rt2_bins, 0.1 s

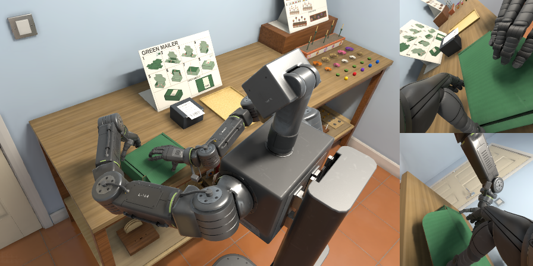R 460 24 883, 55 12 -83, 68 51 52, 81, tips 13 -12 102, 18 88 105, 3 89 105, -11 90 102, -23 87 86. L 597 61 870, -4 16 -99, -25 95 17, 81, tips 12 10 103, 17 -89 104, 3 -90 105, -10 -90 103, -24 -87 86. Base. Camera -147 551 1770, 47 -57 -67, -74 -67 5

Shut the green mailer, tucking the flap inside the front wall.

0 127 128 122 130 122 127 0 129 128 128 128 128 128 128 128 128 128 128 128 128 128 128 128 128 128 128 128 128 0 128 128 128 128 128 128 128 128 128 128 128 128 128 128 128 128 128 128
